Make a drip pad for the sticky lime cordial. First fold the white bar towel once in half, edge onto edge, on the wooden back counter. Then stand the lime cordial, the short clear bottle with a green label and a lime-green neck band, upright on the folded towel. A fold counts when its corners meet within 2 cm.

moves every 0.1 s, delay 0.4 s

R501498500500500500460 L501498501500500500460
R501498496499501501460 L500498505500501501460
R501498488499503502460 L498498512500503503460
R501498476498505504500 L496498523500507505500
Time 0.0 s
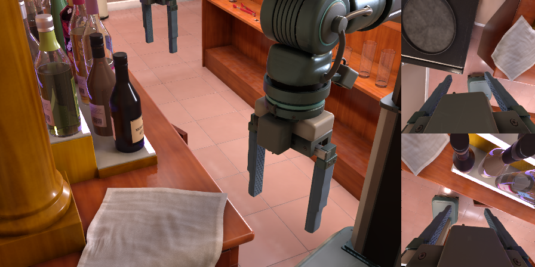C532 R473597501500600500433500574080e497534509 L522597356500600500433500575080e540534374

R501498463497508506460 L494497535500511507460
R499497455495509507471 L492497543499513509469
R497496453494509508500 L490496547498513510500
R494496453494509508500 L490495547498513510500
R493495453494508508500 L490494547498514510500
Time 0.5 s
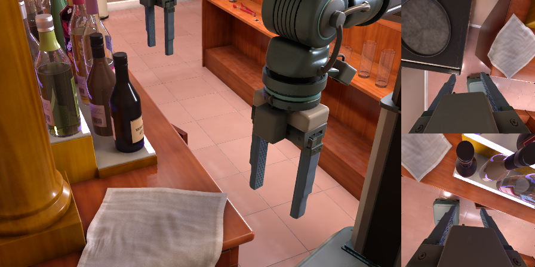C532 R473597496497600499436499577059e498534505 L521597361497600500437498578061e542534378

R490494455494507508500 L491494545498513510500
R487493456494506508500 L490493546497513511500
R484493457495505509500 L490492546497513511500
R482492457495504509500 L490491547496513510500
R479491458494503509500 L491491546496513510500
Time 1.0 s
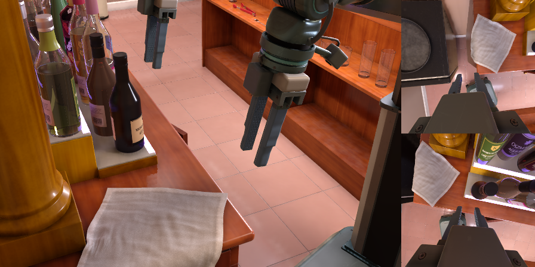C532 R470595469482598491450499587030e503534489 L515595387479598500461492592030e548534400

R475490460494503509500 L491490546495513510500
R473489463495502509500 L491490544495512510500
R472489466496501509500 L492489542495511509500
R476490473497500507500 L494491533496509507500
R483492483498499505500 L496493523497506505500
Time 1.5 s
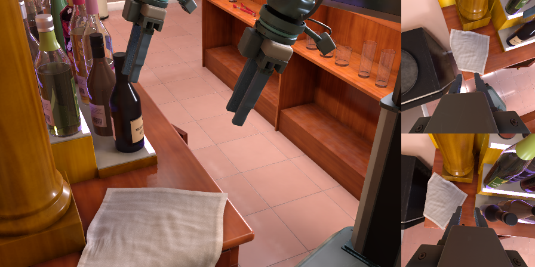C532 R460592447466593484458500591030e502534473 L509592411461592500485493599030e555534421

R492495492499499503500 L498495512499503503500
R498496497
hold
hold
hold
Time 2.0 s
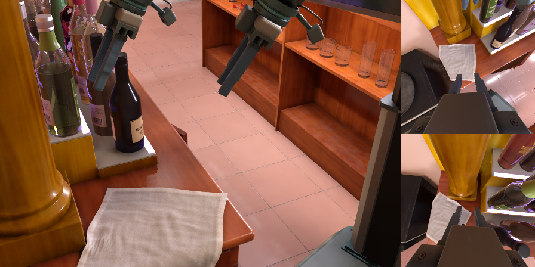C532 R448589433455587479458500591030e496534461 L505588427450587500501500600030e560534437

hold
R501499501 L501499501
R501501500 L501501501
R501505500e500507499 L501506501e500507500
R501511500e500513500 L501511500e500513500
R501515501e500517500 L501516500e500517500
R501520501e499520499 L501520500e499520500
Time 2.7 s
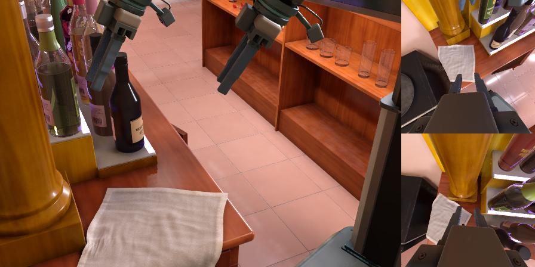C532 R447588432455587479458500591030e496534461 L505588428450586501501500600030e560534438

R501524501e498522499 L502524500e498522500
R501528500e496523498 L502528501e496523500
R501527500e497523498 L501527501e496523500
R501526500e498523499 L501526500e497523500
R502525501e500523500 L501525500e499523500
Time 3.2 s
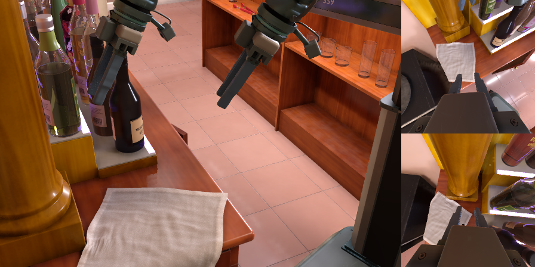C532 R447597432455587479458500591030e495541461 L505597428450586501501500600030e560541438

R502526501e499523499 L501527500e498523500
R501526500e499523499 L501526501e498523500
R501526500e499523499 L501526501e499523500
R501525500e499523499 L501526501e500523500
R501525501e500523500 L501526500e499523500
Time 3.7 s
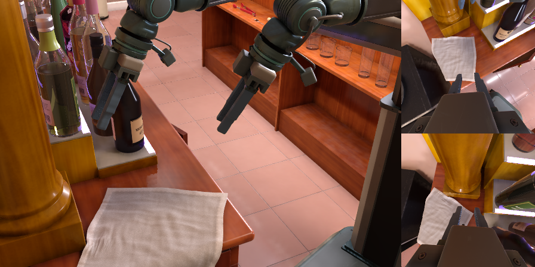C532 R447610432456587480458500591030e495553460 L505610428451587501501500600030e559553438

R501525501e499523499 L501525500e500523500
R501525501e499523500 L501525500e500523500
R501526500e499523499 L501526501e499523500
R501525500e499523499 L501525501e499523500
R501525500e499523499 L501526500e499523500
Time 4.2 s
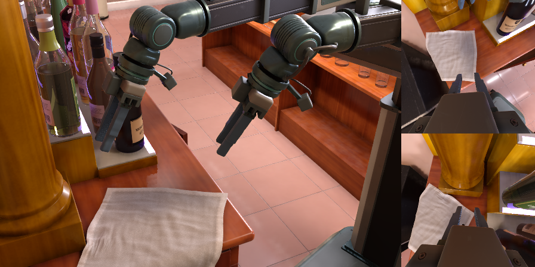C532 R447622432456587480458500591030e495566460 L505622428451587501501500600030e559566438

R501525501e500523500 L502525500e500523500
R501525500e499523499 L501526500e499523500
R501525500e499523499 L501525501e499523500
R501525500e499523499 L501526500e499523500
R501524501e500523500 L501524500e500523500
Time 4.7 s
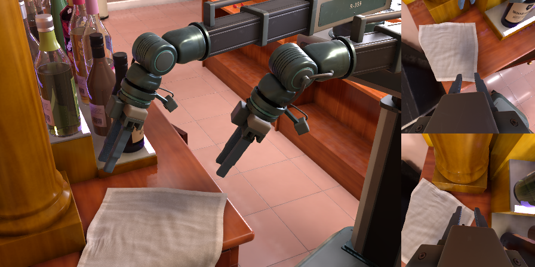C532 R447635432456587480458500591030e495578460 L505635428451587501501500600030e559578438

R501521501e502523501 L501521500e502523500
R501516501e503519501 L501516501e503519501
R501509500e501512500 L501509501e501512501
R501502500e500504499 L501503500e500504500
hold
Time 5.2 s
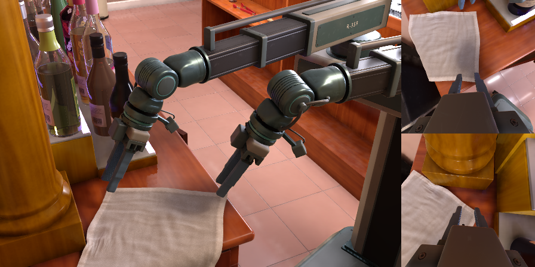C532 R447647432455587479458500591030e495591460 L505647428451587501501500600030e559591438

hold
hold
R502498502 L502498500499500500500
R502499504500501500500 L504499500
R502498504
hold
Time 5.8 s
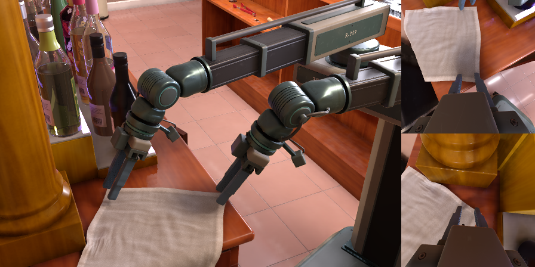C532 R447651432454586479458500591030e496597461 L505651428450586501501500600030e560597438

hold
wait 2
L501498501
hold
L502498501
hold
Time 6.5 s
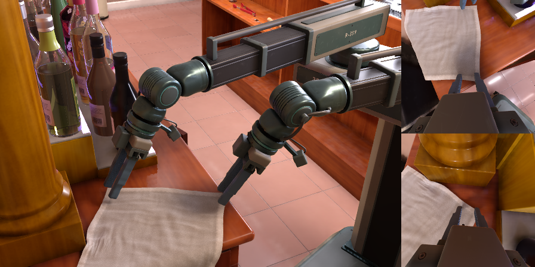C532 R448651433454586479459500591030e496597462 L506651428450587500501500600030e560597438

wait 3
R501499500 L501499500
R501500500 L501500500
R501501500 L501501501
R501501501 L501501501
R501502501 L501502501
R501502501 L501503500
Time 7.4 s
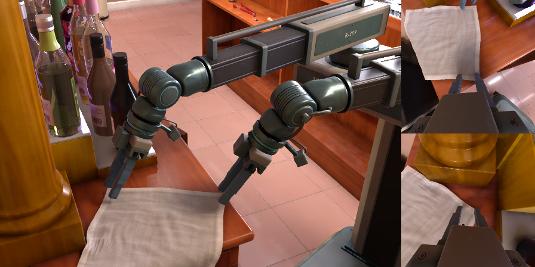C532 R448651433454587479459500591030e496597461 L506651428450586500501500600030e561597438

R501503500 L501503500
R501503500 L501503500
R501503500 L501503500
R501503500 L500503500
R501503500 L500503501
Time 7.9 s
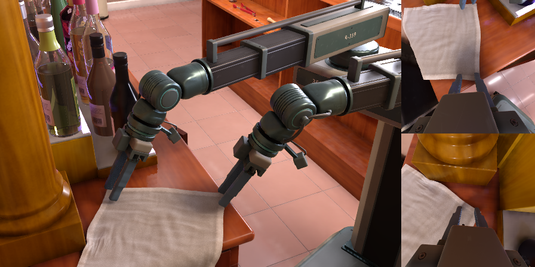C532 R448653433454586479459500591030e496598462 L506653428450586500501500600030e561598438

R501503501 L501503501
R501498500e500499500 L501498500e500499500
hold
hold
hold
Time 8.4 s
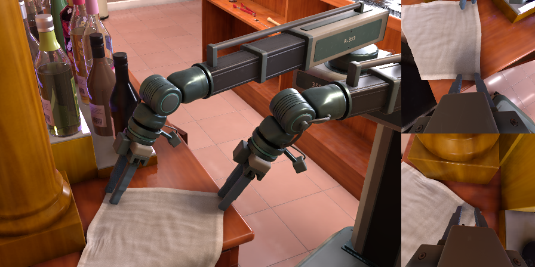C532 R448655433454586479459500591030e496601461 L506655428450586500501500600030e561601438

hold
R501499499500500500492 L500500499500500499493
R502500498500500499490 L501500498500500499490
R502500498500500499490 L501500497500500499490
R502499497 L501500497500500500490
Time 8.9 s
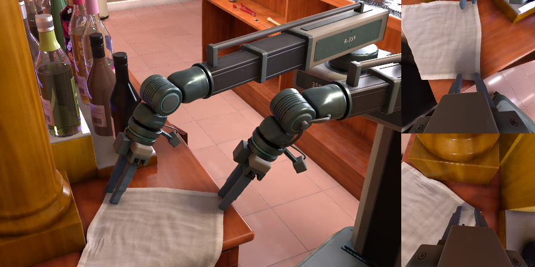C532 R448655433454586479459500591030e496600461 L506655428450586500501500600030e561600438

R502499496 L500500497500500500490
R502499497500500500490 L500499497500500500490
R502499497500500500490 L500499496499500500490
R502499496500500500490 L500499496499500500490
R502499496500500499491 L500499496
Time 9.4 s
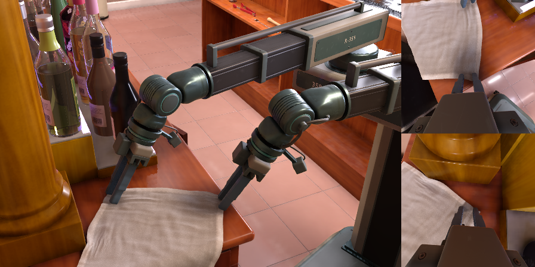C532 R448655433455587479459500591020e496600461 L506655427451587501501500600020e560600437

R502500497500500499495 L501499497500500500495
L501500498500500500495
hold
hold
hold
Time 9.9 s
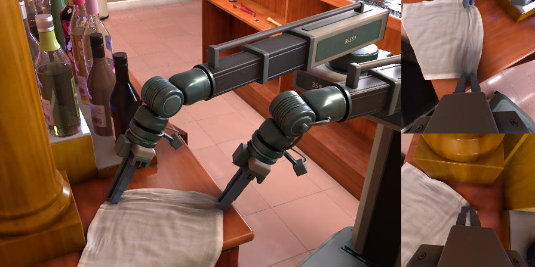C532 R449655431454587480459500591009e497600459 L506655426451587501501500600011e560600436

hold
hold
hold
hold
R501496501499500502500 L501496501499500502500
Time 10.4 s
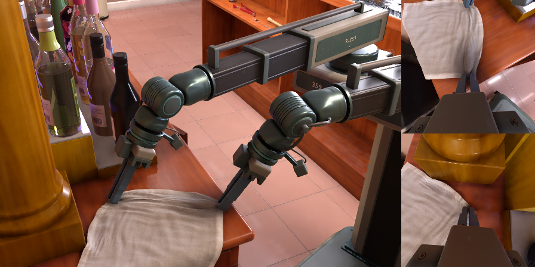C532 R449655431454587480459500591004e497601459 L506655425451587501501500600008e560601435

R501492503498500506500 L501492503500500506500
R502485507496500511500 L502485508501501511500
R503478511494500514500 L503479511501501515500
R504473514493501516500 L504474513501501518500
R503471516493501517500 L503471512501501518500
R503469516493502517500 L502469512501502519500
R503468518494503517500 L502468513501503518500
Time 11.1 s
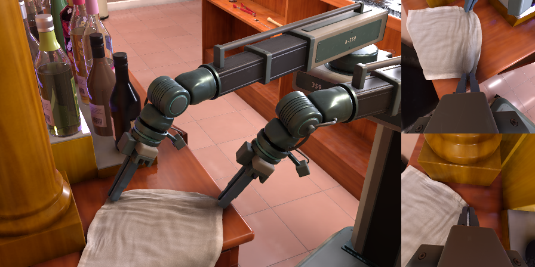C532 R449652432448582477459499591004e501601462 L506653426444583501502499600008e564601436

R503467518494504517500 L502467513501503518500
R503466520496505517500 L501466512501504518500
R502468520498507517500 L501467510500505516500
R501472518500508514500 L500472508500505514500
R500486510499505506500 L499487502499503506500
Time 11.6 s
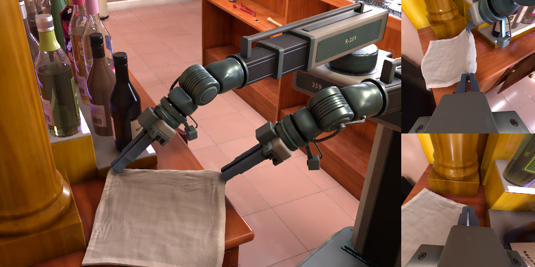C532 R451639440426560470462499593004e516600474 L507639433421561505505499600008e579600441

R499504502498502497500 L498504496498502498500
R497519494498499489500 L498518491497501490500
R497527487500498484500 L498526487497500486500
R496530482502498483500 L497530482497500483500
R496530477504499483500 L496531477497500482500
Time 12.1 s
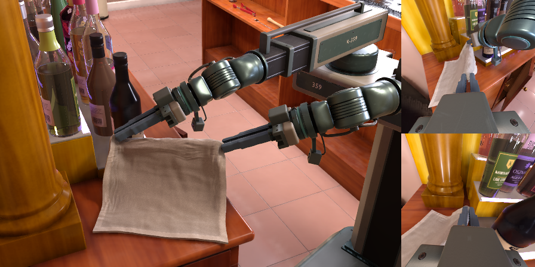C532 R452626448411540477472495596004e526600479 L507626437409540511512501599008e586600442

R495528472505500483500 L495529473497499482500
R495525470504500484500 L495525471498499484500
R496517476503499489500 L496517477498499488500
R498509484502499493500 L498510484498500492500
R500503494501500497500 L500504494
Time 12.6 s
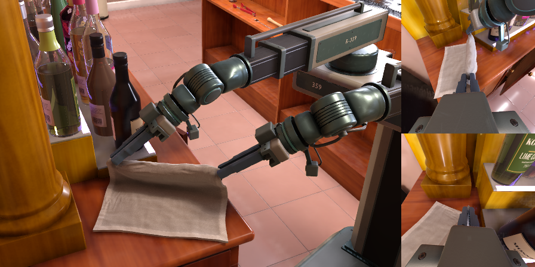C532 R449639441425561476470501595004e515600472 L505639429421561510514503599008e576600435

L501500498
hold
hold
hold
hold
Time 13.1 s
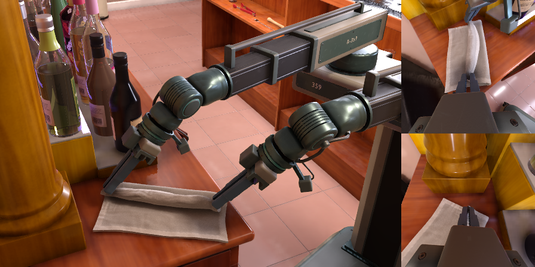C532 R447648430437575479470501595004e505600460 L503648418434575507514503599008e566600427

R501498500
L500498501
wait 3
R501498496501498500500 L502498500502498500500
R501498491501497500500 L504498499503496500500
R502498486502495501500 L506499498504495499500
R503498484503494501500 L506499497504495499500
R503498485503495501500 L505498498504495500500
R502498489502496501500 L504498498503496500500
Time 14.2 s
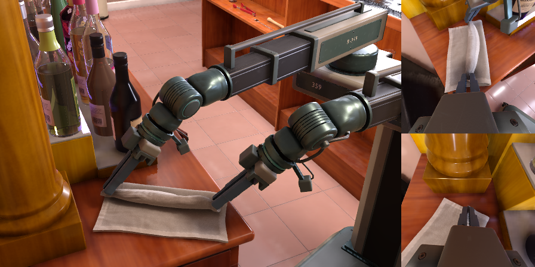C532 R447648429437575479469501595004e505600459 L503648418434575507512501599008e566600427

R501498495
hold
hold
hold
hold
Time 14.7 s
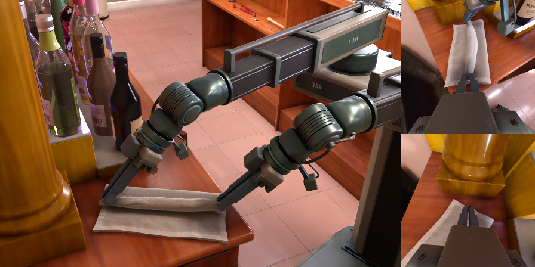C532 R448648422438575477461496592004e505600454 L505648417434575506504495600008e568600427

R500500497500500499500 L502500498500499499500
R500502493500500497500 L502502495500499498500
R499503489501500496500 L502503492499500496500
R499504488501499496500 L502504491498500496500
R499503490501499497500 L502504493499500496500
R500502494500500498540 L502502496499500498540
R500500497500500499540 L502500498499500499540
R501499499500500500540 L502499500500500499540
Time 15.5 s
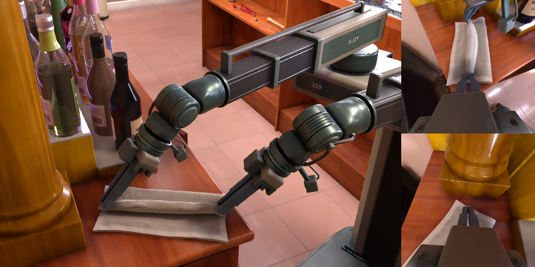C532 R448649420440576477461497592004e503600451 L505648416435576506503495600008e567600425

R501498500500500500540 L501499500500500500540
R500498501500500500540 L501498500500500500540
R500498501500500500540 L501498501500500500539
R501498501500500500540
R501498500500500500540
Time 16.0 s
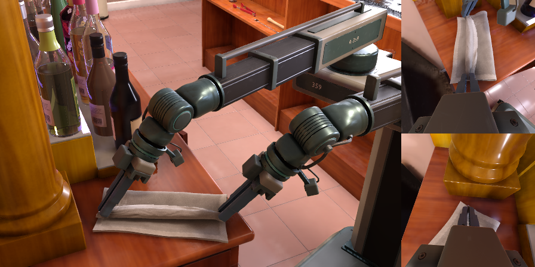C532 R447650416443579477460498592004e500600448 L506650413439579504503497600008e565600423

R501498500500500500540
R501498500500500500530
hold
hold
hold
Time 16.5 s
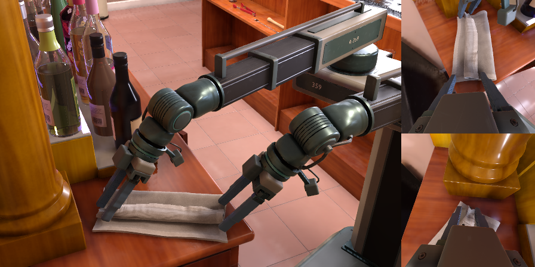C532 R447650417443579477460498592032e500600448 L506650413439579505503497600060e565600423

hold
R501498501
R505498503499501500500 L500498502499501500500
R510498505499502500500 L500498505498502500500
R513498506498502500500 L500498507498502500500
R512498506499502499500 L500499506498502500500
R508501502500501497500 L500501502498502498500
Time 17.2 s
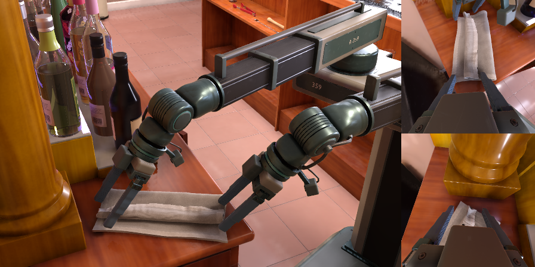C532 R447650416443579478460498592069e500600448 L506650413439579505503497600060e565600423

R503504497501500496500 L500504497499501496500
R499503490501500497500 L500504491500500496500
R499501486501500498500 L500501486
R499499482 L499499483
R499498482 L499499482
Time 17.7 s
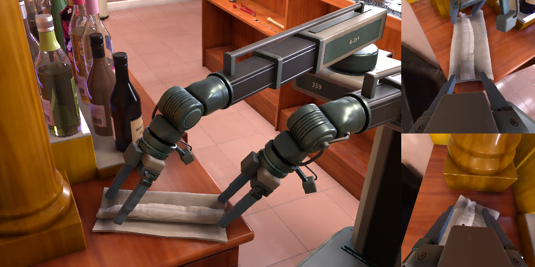C532 R452651419444580478463500593069e505600450 L505651415440580504506500600060e564600425

R499498481 L499499482
R499498481500500500487 L499499482500500500492
R499498481 L499498482
R499498482500500500475 L499498482500500500484
R499498483 L499498484
